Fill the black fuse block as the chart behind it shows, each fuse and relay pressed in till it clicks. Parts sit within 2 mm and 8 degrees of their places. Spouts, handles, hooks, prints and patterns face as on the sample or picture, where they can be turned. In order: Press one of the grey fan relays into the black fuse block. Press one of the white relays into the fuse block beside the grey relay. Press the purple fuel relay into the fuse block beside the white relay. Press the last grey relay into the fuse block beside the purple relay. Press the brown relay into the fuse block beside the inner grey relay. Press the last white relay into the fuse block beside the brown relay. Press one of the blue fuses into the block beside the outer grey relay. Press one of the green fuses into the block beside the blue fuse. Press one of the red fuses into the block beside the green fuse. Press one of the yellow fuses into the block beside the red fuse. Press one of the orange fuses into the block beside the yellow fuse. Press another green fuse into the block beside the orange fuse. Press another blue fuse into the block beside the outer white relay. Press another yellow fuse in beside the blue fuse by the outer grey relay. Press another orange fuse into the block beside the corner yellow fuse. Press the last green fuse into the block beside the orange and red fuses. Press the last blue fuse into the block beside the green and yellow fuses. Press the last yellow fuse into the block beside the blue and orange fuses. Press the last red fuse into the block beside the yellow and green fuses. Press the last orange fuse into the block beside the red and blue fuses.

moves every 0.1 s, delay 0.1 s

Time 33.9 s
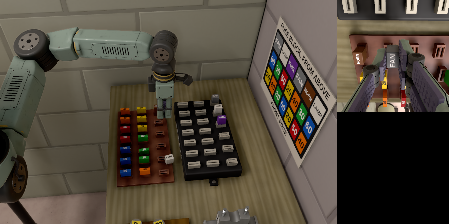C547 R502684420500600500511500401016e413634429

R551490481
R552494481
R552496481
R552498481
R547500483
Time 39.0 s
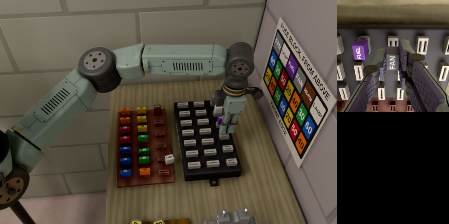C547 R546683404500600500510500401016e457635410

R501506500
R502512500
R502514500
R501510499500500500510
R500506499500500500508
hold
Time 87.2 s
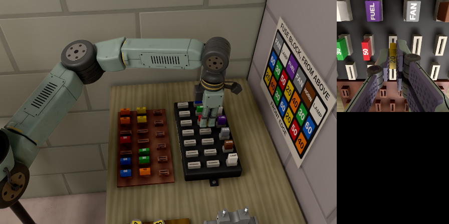C547 R531684409500600500510500401008e443637420

R500516500
R500514500
R500512500
R501513500
R501513500
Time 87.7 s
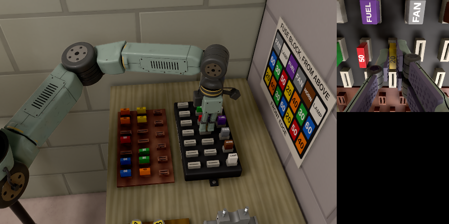C547 R531688409500600500510500401008e443639421

R501513500
R501515500
R501514500
hold
R500510500
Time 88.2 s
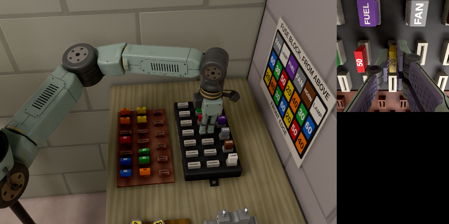C547 R531690409500600500510500401008e443640421

hold
hold
R500504500
R500500500
R499499500
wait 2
R500499500500500501516
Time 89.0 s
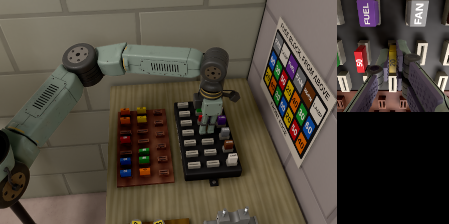C547 R531690409500600500510500401008e442640421

hold
hold
hold
hold
hold
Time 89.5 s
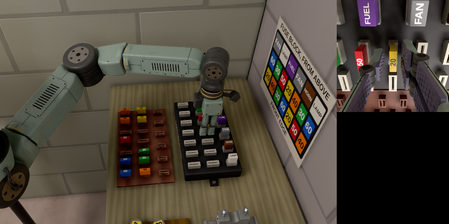C547 R531690409499600500510500401024e443640421

R500495500
R500487500
R497478497
R492471494
R482475487e487490503
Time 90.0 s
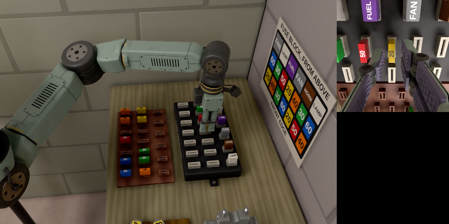C547 R530682408499600500510500401024e442636420

R469486476
R461497470
R459501468499500500500
R458502467
R458503468
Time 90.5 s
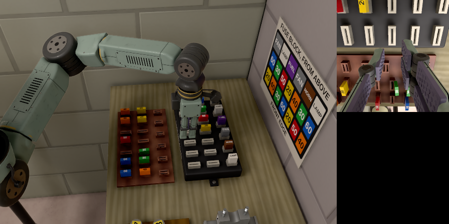C547 R511678393500600500510500401024e427633425

R459506468
R459508467
R461511470
R466513474
R473515479
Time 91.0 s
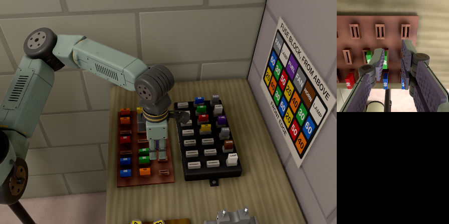C547 R490683377500600500510500401024e416632428

R482514485
R489513491
R495509496
R498505498
R500502500
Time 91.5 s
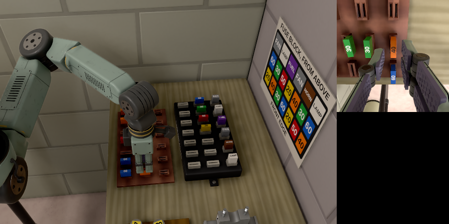C547 R485688373500600500510500401024e414634429

hold
hold
hold
R501512500
R501524500500500500476
R500520499
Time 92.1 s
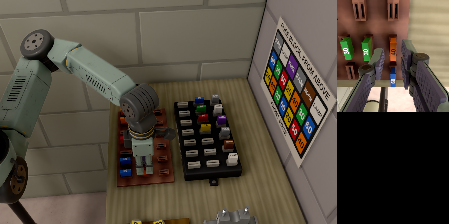C547 R485694373499600500510500401022e414636429

R500509499
R500502500
hold
hold
hold
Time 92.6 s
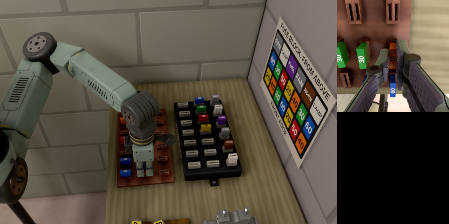C547 R485696373500600499510499401008e414637429

hold
R500499500
R500492500
R501483501
R509476505
R520474511
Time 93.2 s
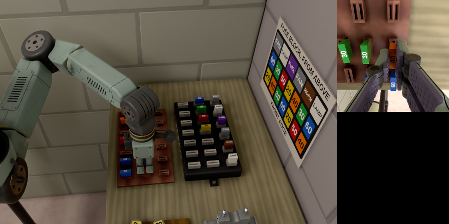C547 R486689374500600500510500401008e415634429

R533478518
R542484523
R546490525
R548493526
R548497527
